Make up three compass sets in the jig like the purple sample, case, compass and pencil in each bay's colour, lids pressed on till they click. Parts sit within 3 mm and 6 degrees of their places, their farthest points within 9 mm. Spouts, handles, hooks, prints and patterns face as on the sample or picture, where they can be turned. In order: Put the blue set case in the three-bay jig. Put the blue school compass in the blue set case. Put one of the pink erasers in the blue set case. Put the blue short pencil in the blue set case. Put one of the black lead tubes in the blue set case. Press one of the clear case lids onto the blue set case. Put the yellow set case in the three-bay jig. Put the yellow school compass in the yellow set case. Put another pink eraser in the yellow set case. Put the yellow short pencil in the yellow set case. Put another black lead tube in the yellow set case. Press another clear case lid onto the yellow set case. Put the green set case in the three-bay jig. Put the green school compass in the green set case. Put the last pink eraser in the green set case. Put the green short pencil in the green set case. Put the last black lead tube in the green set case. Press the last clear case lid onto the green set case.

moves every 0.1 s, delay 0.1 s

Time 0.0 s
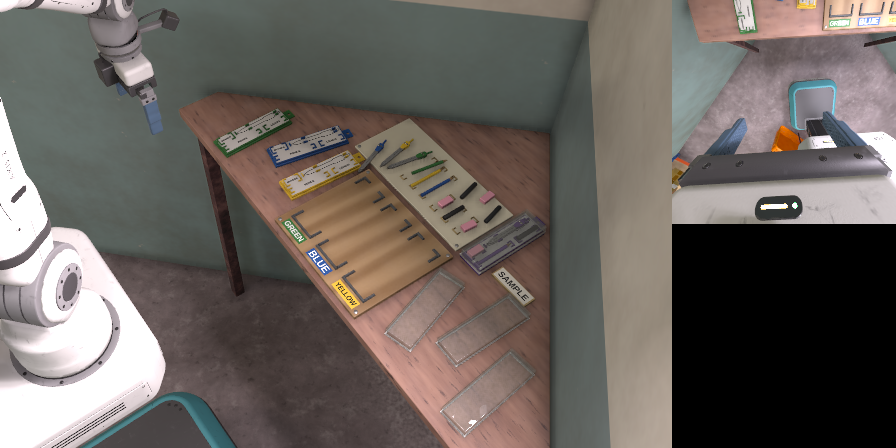C553 R413715472500600501560500420110e397606395

hold
B503500500
B512500500
B524500500
B534500500
B541500500
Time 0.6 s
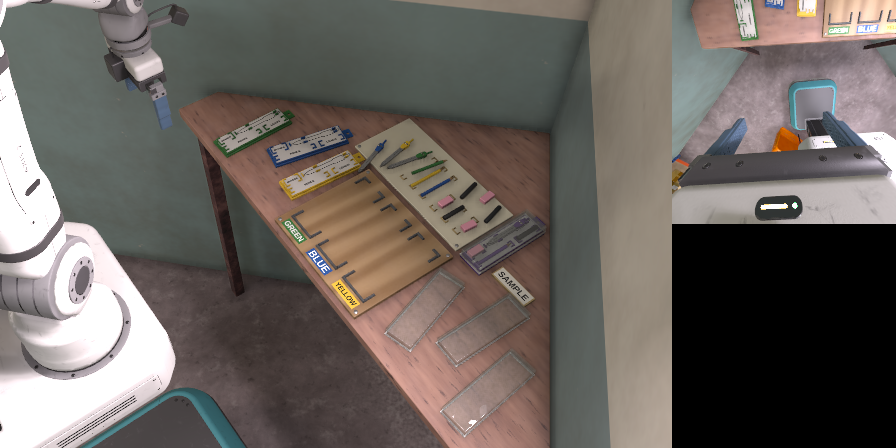C553 R418715476500600501560500420110e401606398

B543500500
B542500500
B537500500
B528500500
B516500500
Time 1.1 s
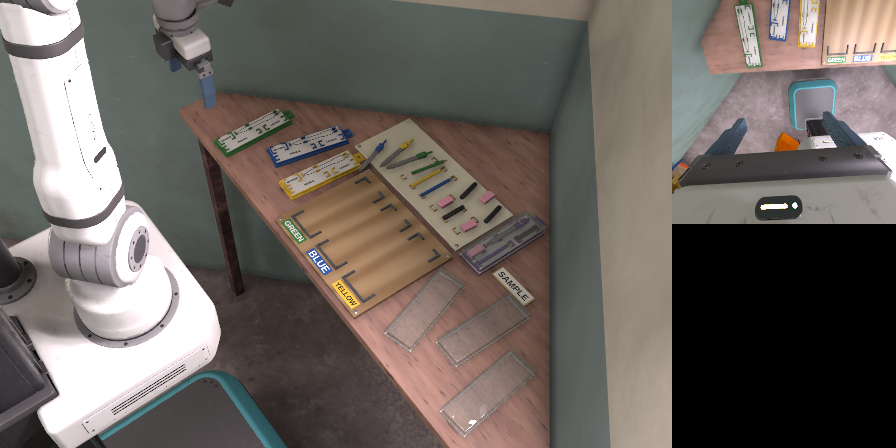C553 R435716488500600500560500420110e418606411

hold
hold
hold
hold
R503503502500500500460
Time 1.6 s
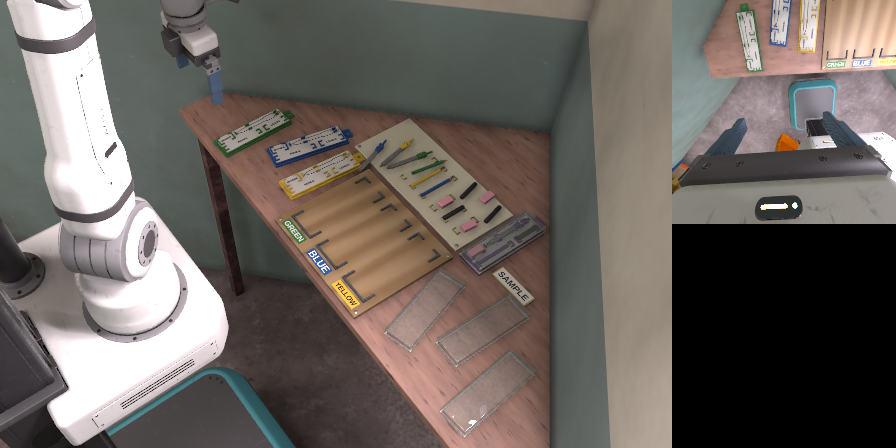C553 R437715490500600501560500420110e421606413

R507507504500501500460
R513514509500502500460
R518521513500503500500
R524527516500503500500
R528532518500504500500
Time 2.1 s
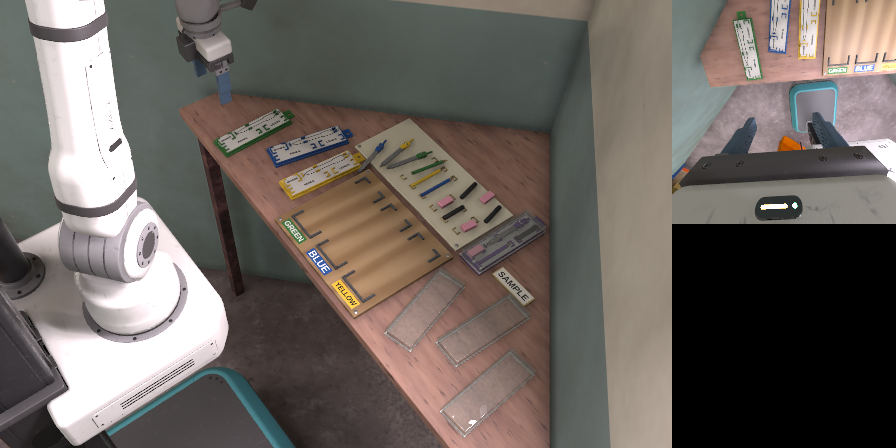C553 R443722494500600500558500419076e423607420

R530536520500504500500
R531539521500504500500
R531542521500504500500
R531544520500504499500
R531544520501504499500
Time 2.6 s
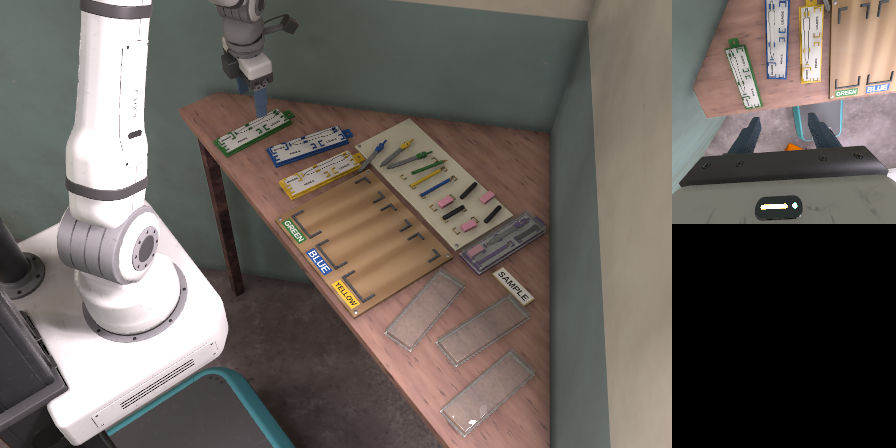C553 R459743504499600500552500415068e434617441

R530544521501505500500
R530543520500505500500
R529541520500504499500
R526537518500503499500
R523534515501503500500
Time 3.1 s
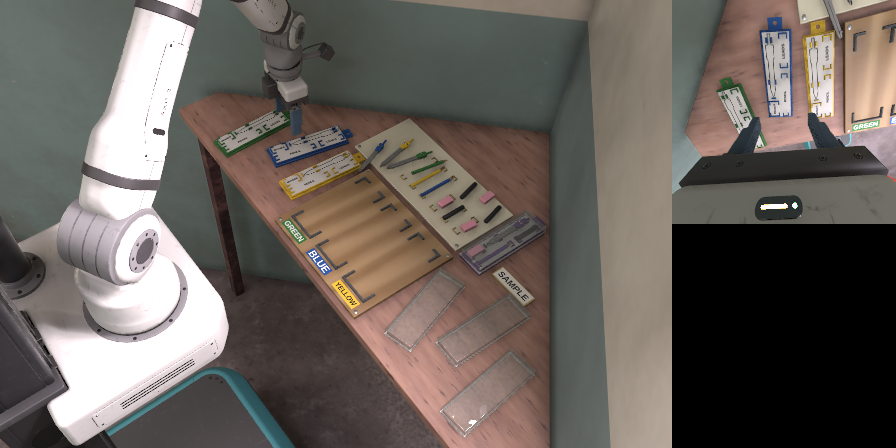C553 R474765515500600499545500411068e447634460

R518529512501503500500
R513524509
R508516505
R504510502
R502504501
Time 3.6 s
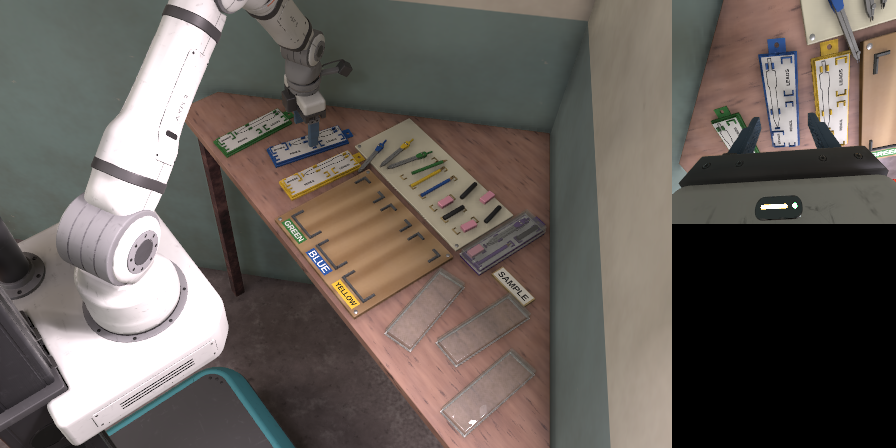C553 R482778520500600500542500409068e455646468

hold
hold
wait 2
R500504501500501500500
R500508501
R500514501
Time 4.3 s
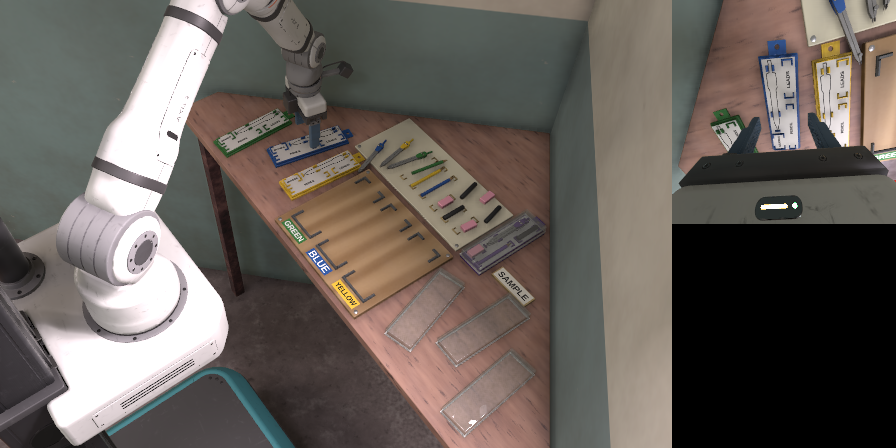C553 R482779520500600500542500409068e455648469

R500518501
R500518501
R500514501
R500509500
R500506500
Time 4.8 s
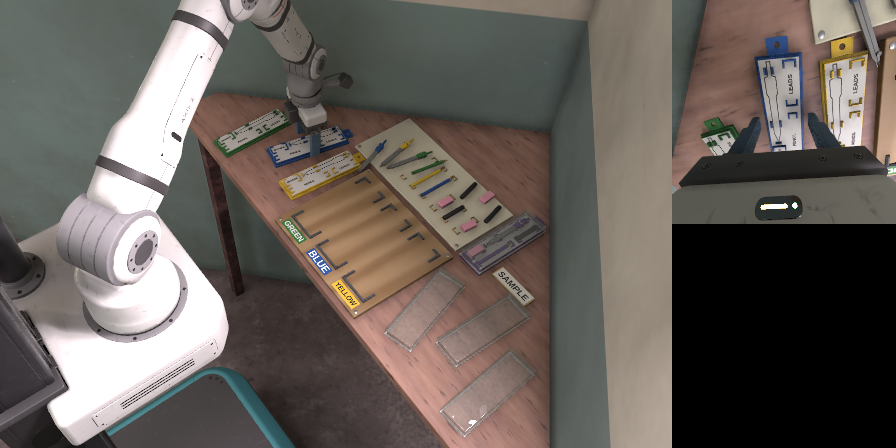C553 R482787521500600500542500409068e457653472

hold
hold
R500500499500500499484
hold
hold
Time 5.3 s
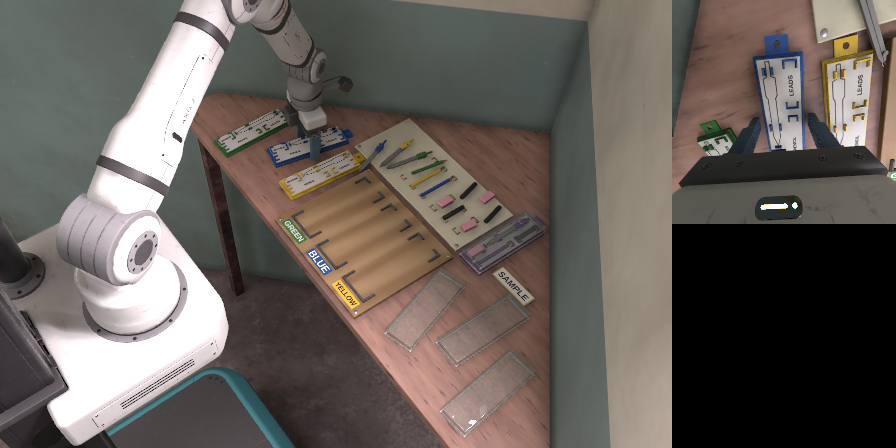C553 R482789521500600500542500409068e457655473

R500499500
hold
hold
R500500500500500500494
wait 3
R500492500
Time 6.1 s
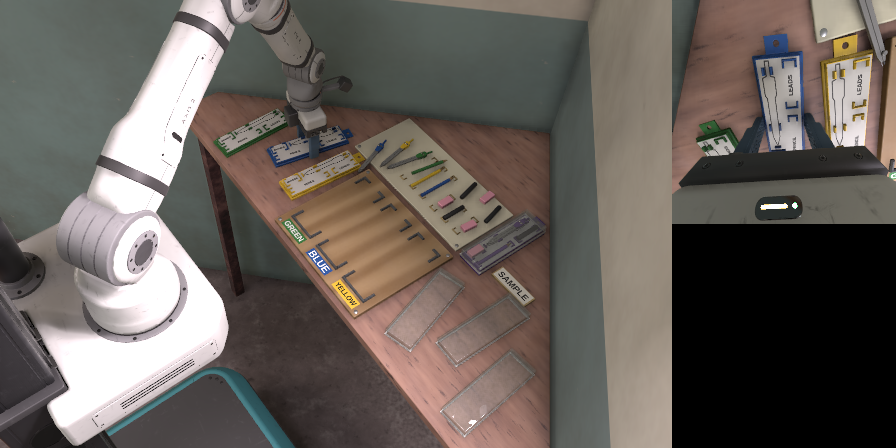C553 R482789521501600500542500409057e457655473

R500485500
R501476498
R502472494
R506474485500499501500
R511480475499498501500
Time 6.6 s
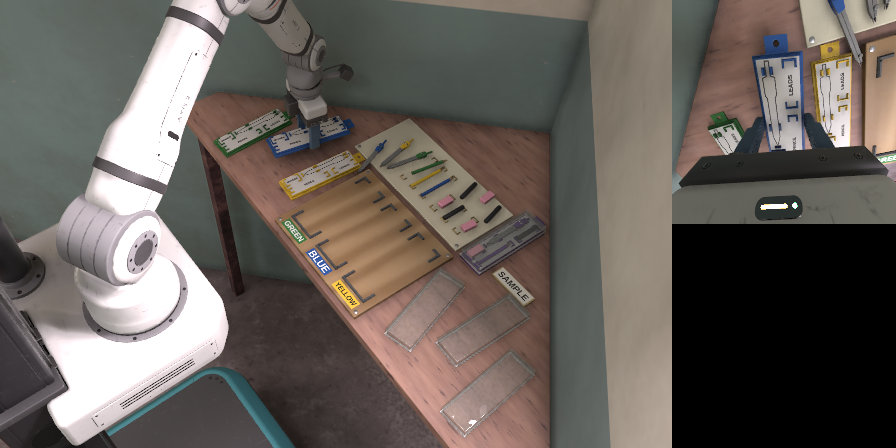C553 R483779519501600500542500409057e456648469

R517489464499497500500
R521496456500497500500
R522499452500496500500
R522499451500496500500
R522499452500496500500
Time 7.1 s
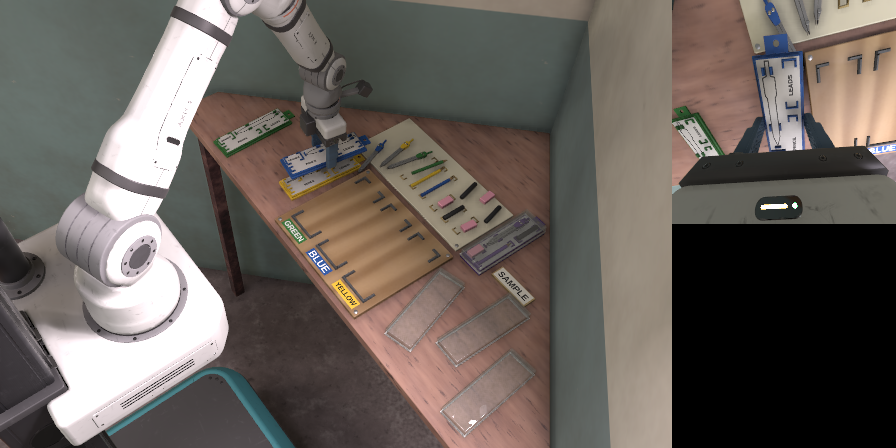C553 R493775499500600500547500412057e461640458

R522500452500496500500
R522500452499496500500
R521500452499496500500
R521500454500496499500
R520502456500497499500
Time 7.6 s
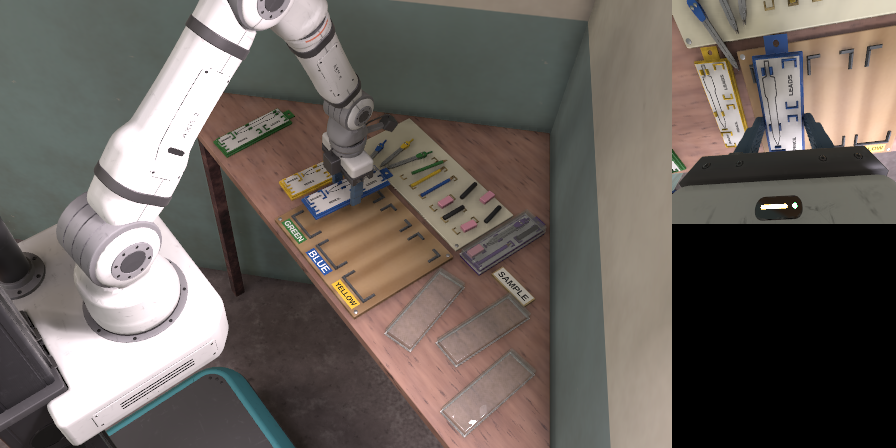C553 R504775473500600500553500415057e470635445

R517505463499498500500
R513507471499498500500
R508506482
R504504491500499500500
R502502497
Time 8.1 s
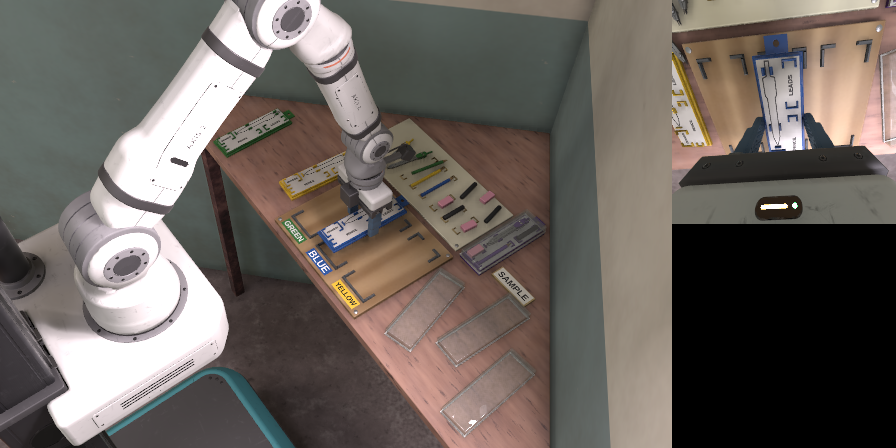C553 R511778458500600500556500417057e477635436

hold
hold
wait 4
R500506499
R501513499
R501516499
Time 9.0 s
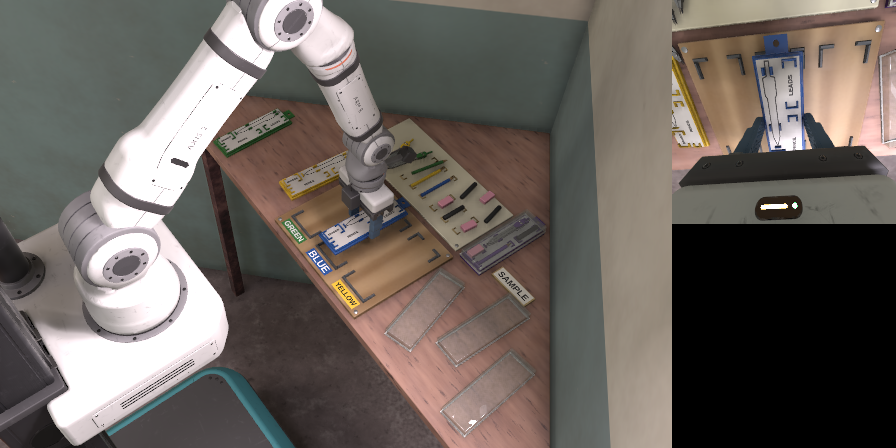C553 R512779458500600500557500418057e479636436

R501514499
R500510499
R500508500
R500505501
R500504500
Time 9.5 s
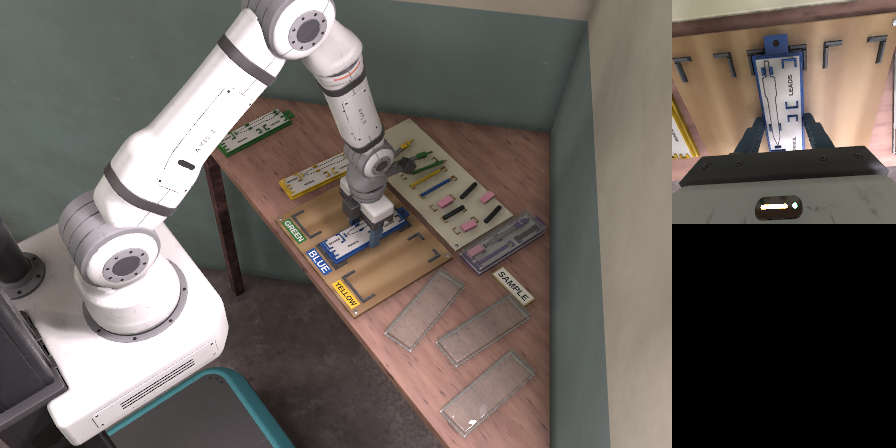C553 R512786457500600500557500418057e482641438

hold
R499501500500500500500
R500501500
hold
R500501500500500500510
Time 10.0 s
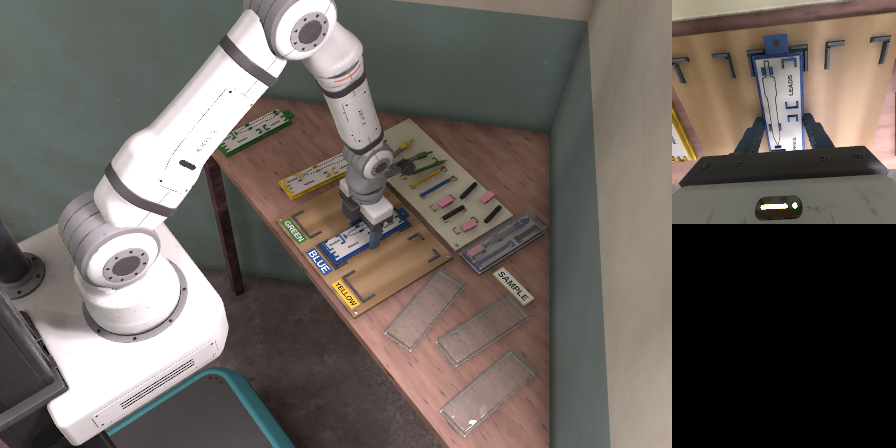C553 R512786457501600500557500418057e483642439

R500501500500500500508
hold
hold
R500499500
R500494500
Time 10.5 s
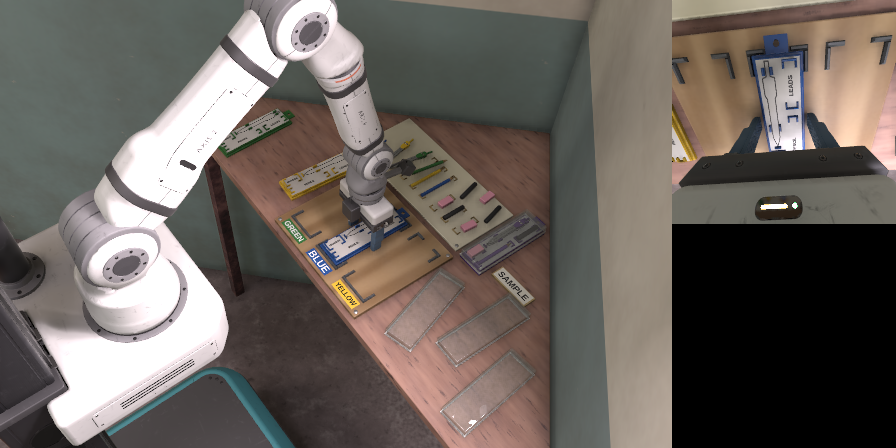C553 R512787457501600500557500418065e483642439

R500487500
R500479502500499500500
R500475507
R501478520500496500500
R504484533500493500460
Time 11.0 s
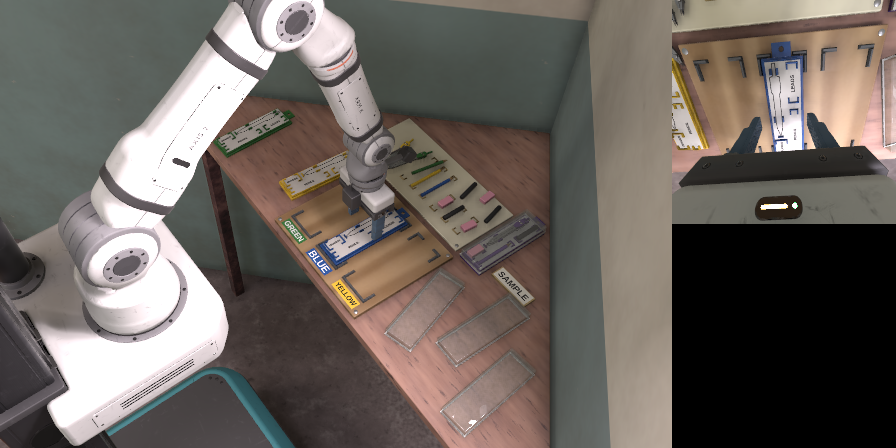C553 R512778460501600500558500418065e479637437

R506491547500491500460
R507497555500490501460
R507500559500489500460
R507501559500488500467
R507503558500488500500
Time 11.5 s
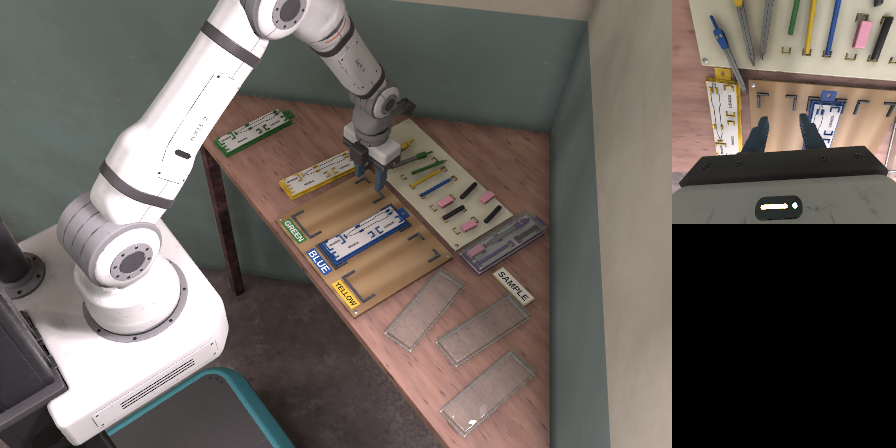C553 R515775486500600499571499430039e475640447

R507506556501489500500
R506509548501491500500
R504510538501493500500
R502509523501495500500
R501507512
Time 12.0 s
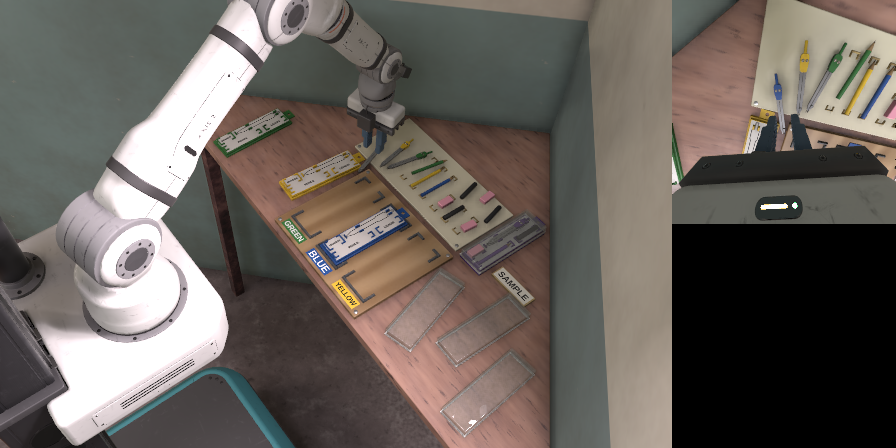C553 R518778511500600500582500443020e474653460

hold
R500501501500500500500
R500500500
hold
hold
hold
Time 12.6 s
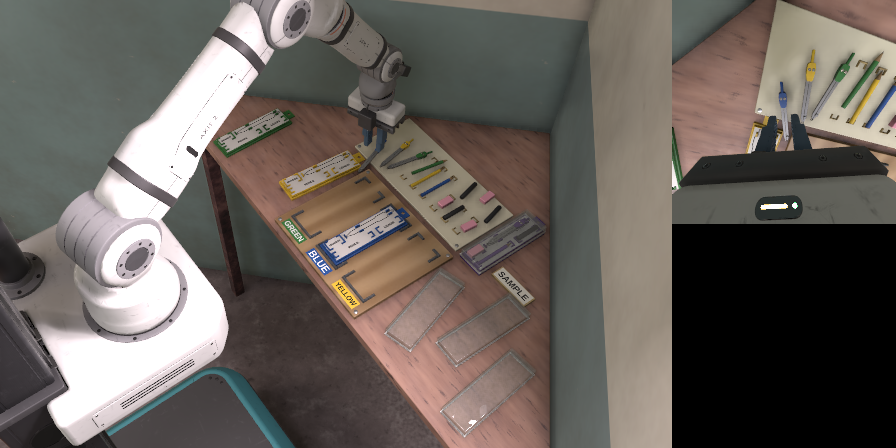C553 R518780512500600500583500444020e475656462

R500505499
R500510499
R500514499
R500515500
R500512500
R500507500
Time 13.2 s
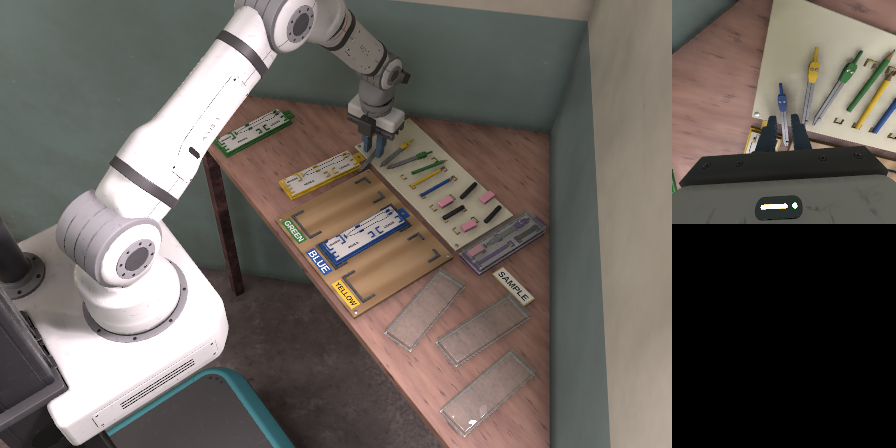C553 R518785512500600500583500444020e476660464

hold
hold
R500500500500500500480
hold
hold
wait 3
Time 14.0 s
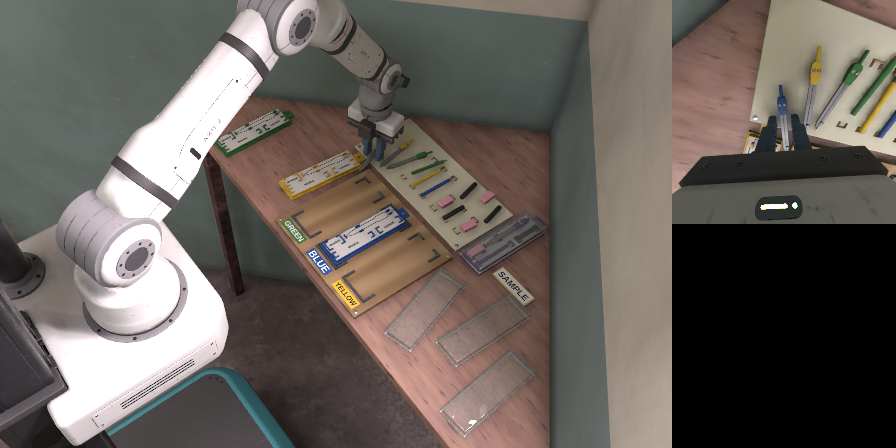C553 R518787512500600500583500444020e476661464

hold
hold
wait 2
R500493500
R500486500
R499479498500501500500
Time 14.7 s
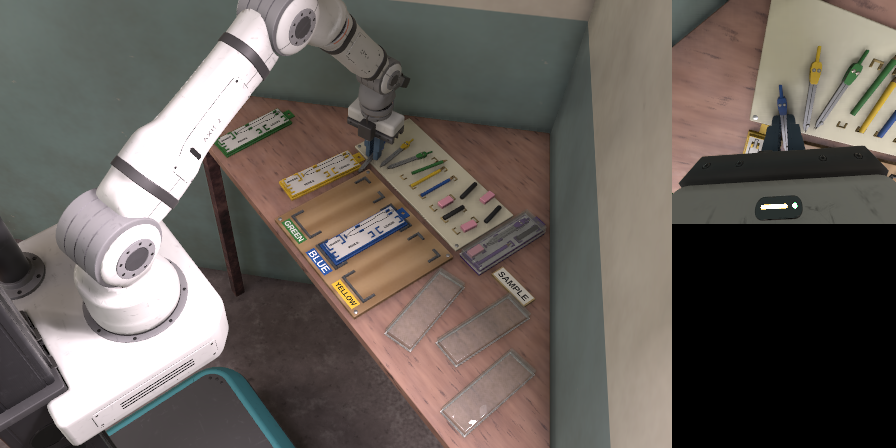C553 R518786512500600500583500444008e476661464

R499476494500502500500
R499477483500504500500
R499481471500506500500
R498490459500509500500
R498496451500510500500
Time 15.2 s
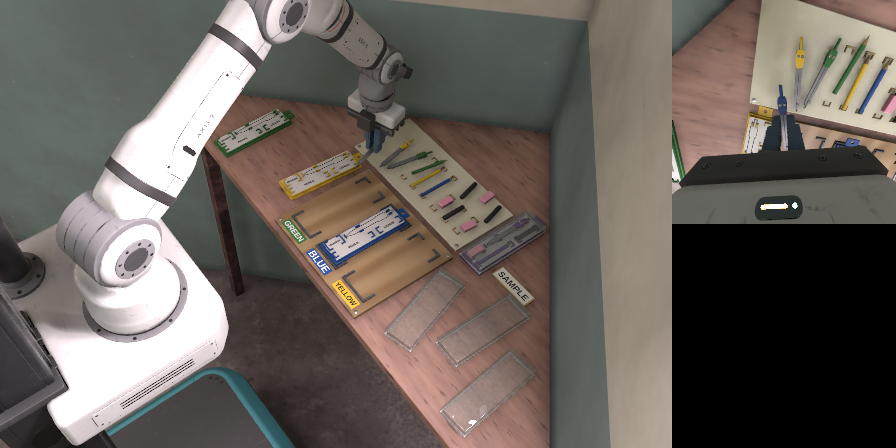C553 R518776506500600500580500440008e474650458

R497499447499511500500
R497500446499512500500
R497502447500512500500
R497505450500511500500
R498508458499509500500
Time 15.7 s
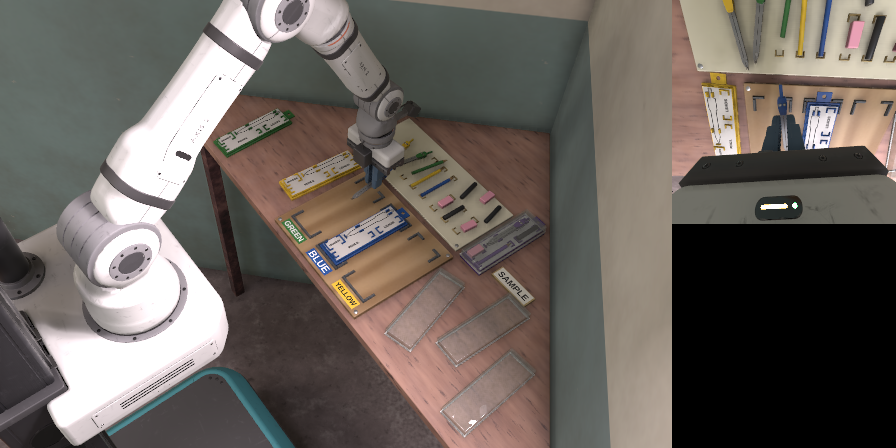C553 R517775479500600500566500425008e476640445

R498510468499507500500
R499509480
R500507490500502500500
R500504496
hold
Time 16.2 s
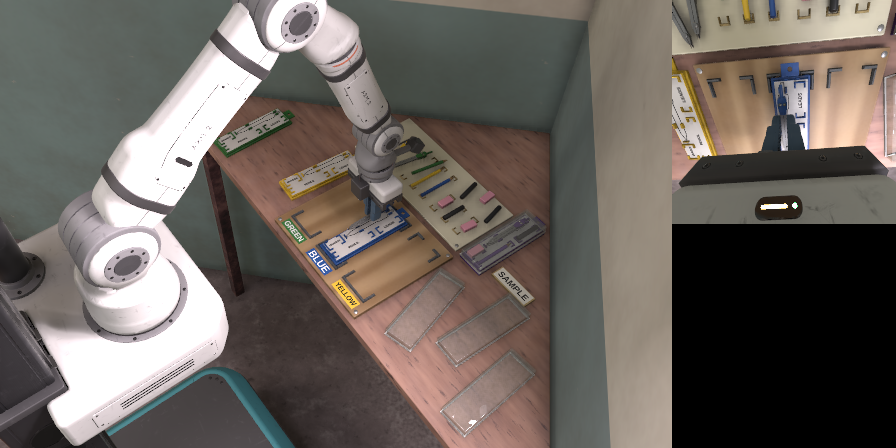C553 R516780464500600500557500418008e480639439

hold
hold
hold
R499503500
R499506500
R499507500
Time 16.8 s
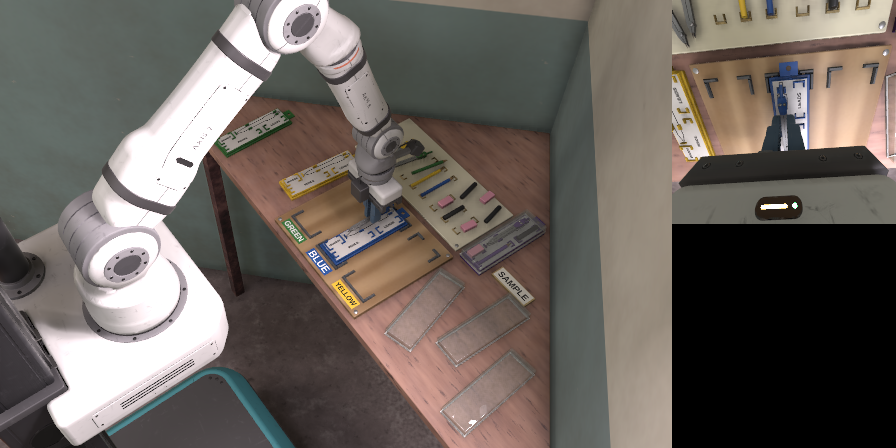C553 R516781464500600500557500418008e480640439

R500506500
R500504500
R500503500
R500502500
hold
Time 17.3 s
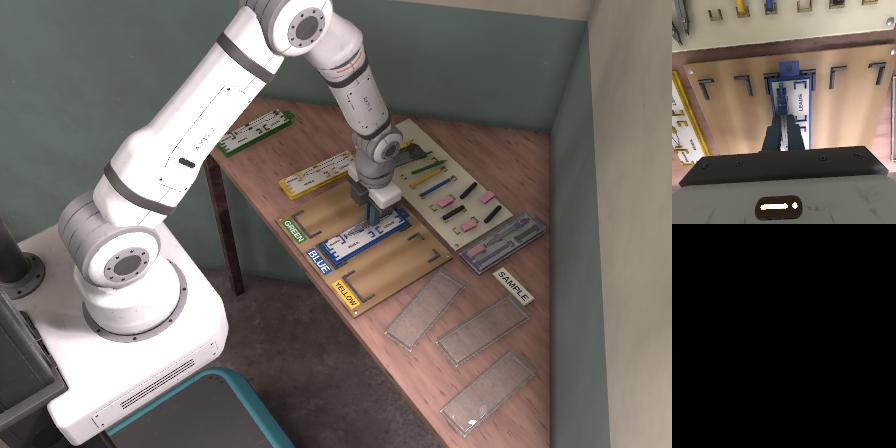C553 R516783464500600500557500418008e481642440

hold
hold
R500501500500500500510
R500501500500500500505
hold
hold
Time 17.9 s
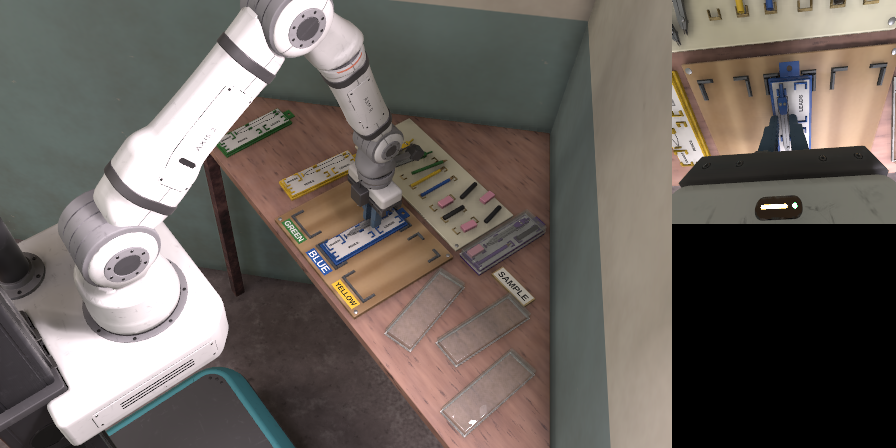C553 R516783464500600500557500418017e482642441

R500498499
R500493499
R501487500
R503483501
R511482505
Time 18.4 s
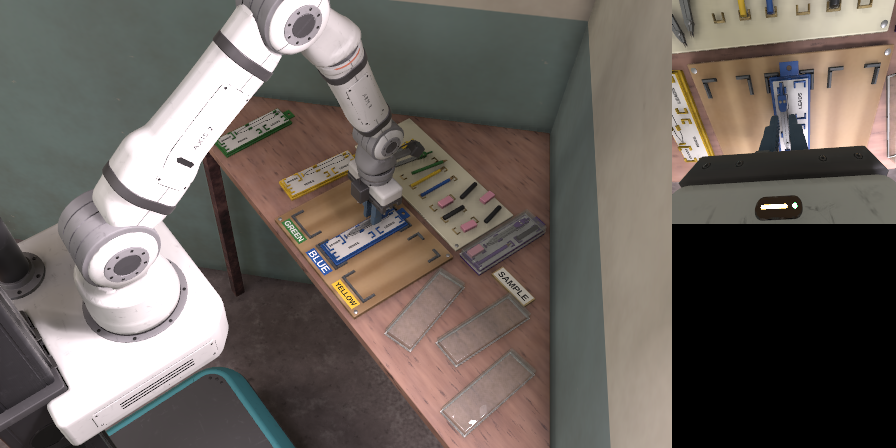C553 R516780464500600500557500418013e480640440

R523486510
R537491515500500500511
R548496519
R553501520
R554505521
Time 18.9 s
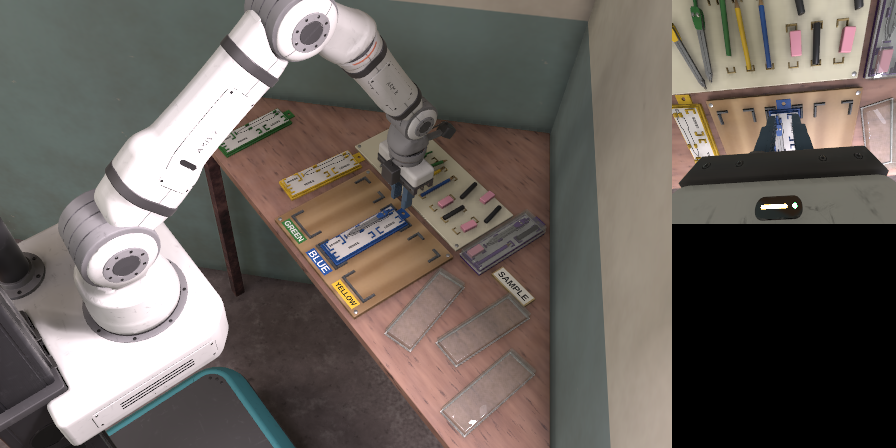C553 R533775471500600500557500418024e483642439

R548509519
R540511516501499499500
R527511511
R515509506
R506506503
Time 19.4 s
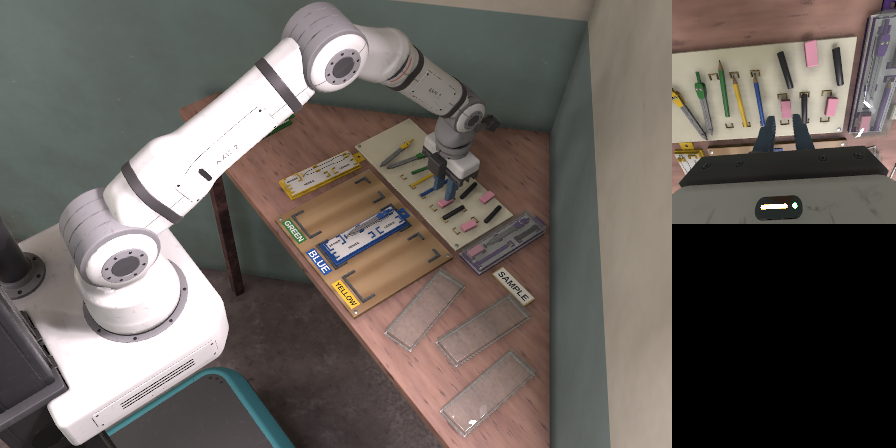C553 R554779479500600500558500419024e493659442

R502503501500500500500
hold
hold
R500499500
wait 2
R500504499
